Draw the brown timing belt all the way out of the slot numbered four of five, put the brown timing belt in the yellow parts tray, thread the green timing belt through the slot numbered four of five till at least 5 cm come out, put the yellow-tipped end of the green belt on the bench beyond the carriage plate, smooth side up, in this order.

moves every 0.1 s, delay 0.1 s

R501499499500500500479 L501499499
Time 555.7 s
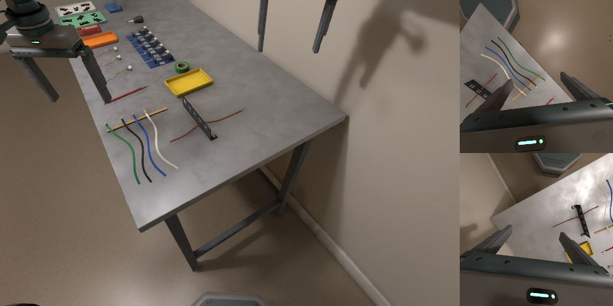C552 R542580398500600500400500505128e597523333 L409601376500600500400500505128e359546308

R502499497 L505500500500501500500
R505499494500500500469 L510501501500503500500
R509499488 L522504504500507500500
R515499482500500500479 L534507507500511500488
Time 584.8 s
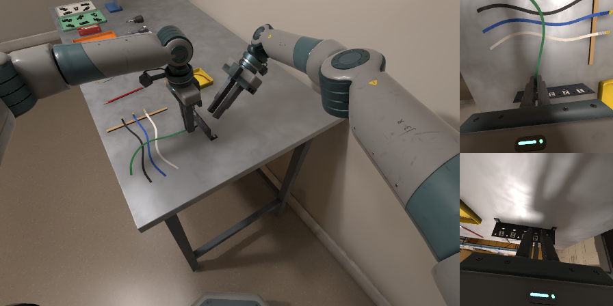C552 R489634395439569462553500415023e560567342 L473637384500600500447500585006e401564340

R495503494
hold
hold
R501499497
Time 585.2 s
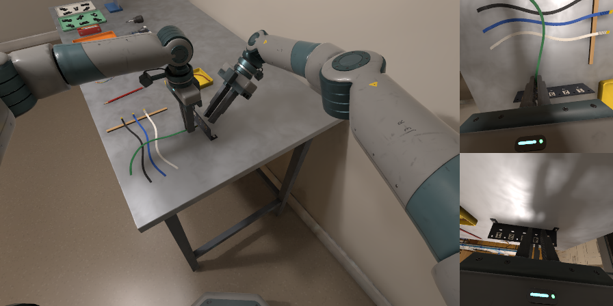C552 R487635393439569462553500415023e560567342 L473637384500600500447500585006e401564340

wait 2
L501499499
L503498500
L505498500
L506498501
L505498501
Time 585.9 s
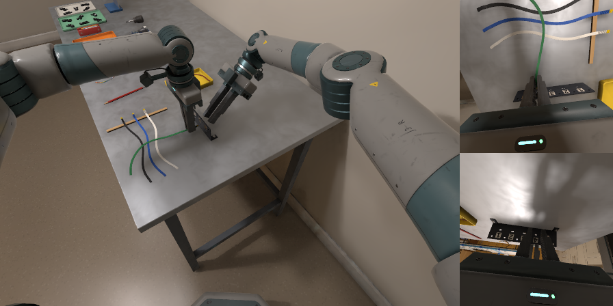C552 R487635393439569462553500415023e560567342 L474637385500600500447500585006e401564340

L505498502
L505498502
L505498502
L506498502
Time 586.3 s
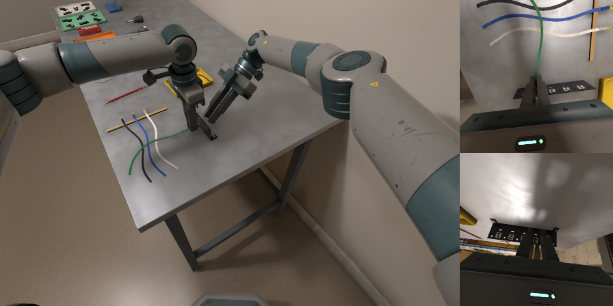C552 R487635393439569462553500415023e560567342 L475637385500600500447500585006e403564341

L506498503
L507498503
L507498503
L506498502
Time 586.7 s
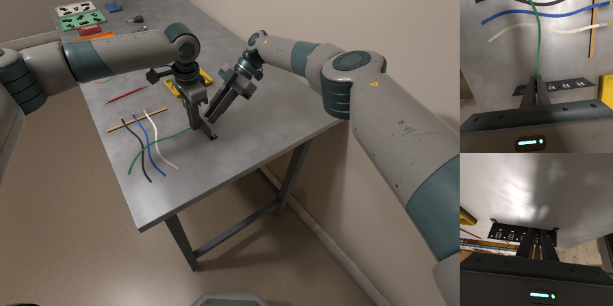C552 R487635393439569462553500415023e560567342 L477637387500600500447500585006e405564342

hold
hold
hold
hold
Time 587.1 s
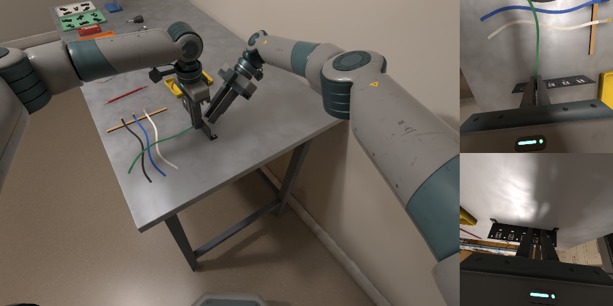C552 R487635393439569462553500415023e560567342 L478637387500600500447500585006e406564342

hold
hold
R499500496500500500497
R498501495
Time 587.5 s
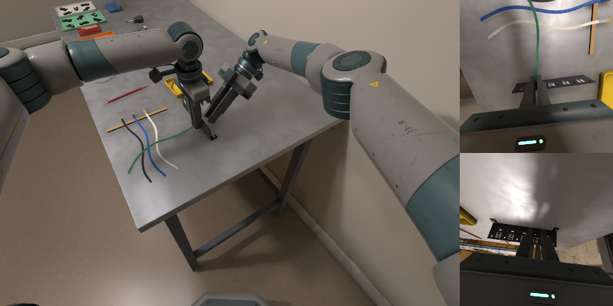C552 R487635393439569462553500415023e560567342 L479637387500600500447500585006e406564342

R495504493500500500497
R494505491e495502500
R494505491
R495503492
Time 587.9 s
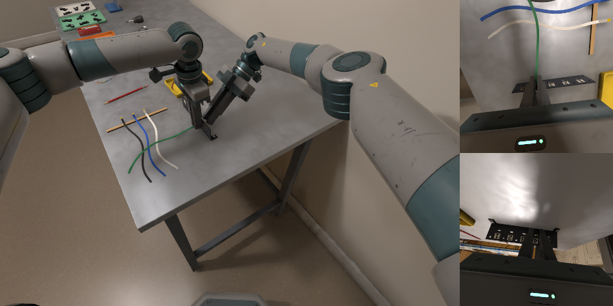C552 R485637392439569462553500415016e560567342 L478637387500600500447500585006e406564342

hold
hold
R500499498
R500499498501500500496
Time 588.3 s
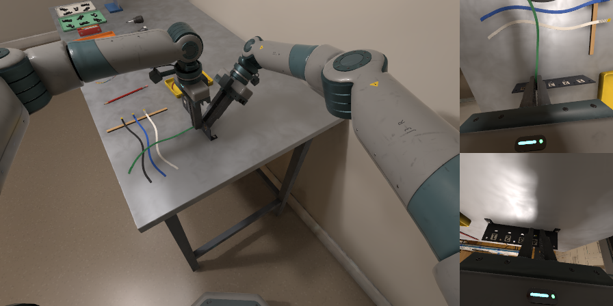C552 R480637386440569461554500416016e558565338 L475635382500600500445500584006e404563336

hold
hold
R501498498500500500497
hold
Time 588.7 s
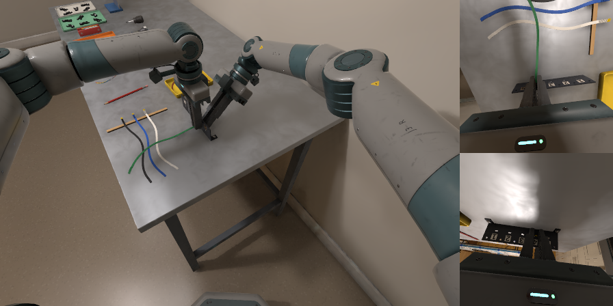C552 R480637386440570461554500416008e558565338 L475635382500600500445500584006e404563336

R501499498500500500497
R501499497
hold
hold
